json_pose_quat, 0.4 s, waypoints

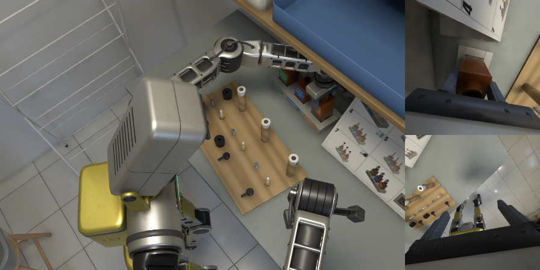R 379 -138 1209, 0 0 -100, 0 -100 0, 110. L 593 324 949, 9 -4 -99, -91 -41 -7, 53. Base. Camera 242 -325 2049, -6 48 -88, 98 -12 -13
{"right": {"position": [0.379, -0.138, 1.209], "rotation": [0.001, -1.000, 0.000, 0.000], "gripper": 0.110}, "left": {"position": [0.593, 0.324, 0.949], "rotation": [0.009, -0.838, 0.543, -0.050], "gripper": 0.053}, "base": [0.000, 0.000, 0.000]}

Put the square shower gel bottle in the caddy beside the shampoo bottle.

{"left": {"position": [0.597, 0.322, 0.940], "rotation": [0.002, -0.840, 0.542, -0.022], "gripper": 0.039}}
